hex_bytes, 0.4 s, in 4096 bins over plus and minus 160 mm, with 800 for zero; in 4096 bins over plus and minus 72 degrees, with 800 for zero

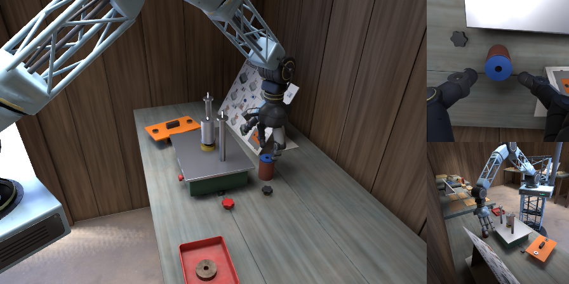R 181 545 860, 0 100 0, -30 0 96, 61, tips 0 -43 175, 30 125 157, 0 41 177, -30 124 157. Camera 663, 0 52 86, 100 1 0

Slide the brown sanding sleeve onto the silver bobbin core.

80480381B80080080097B800800800800800800800800800800800800
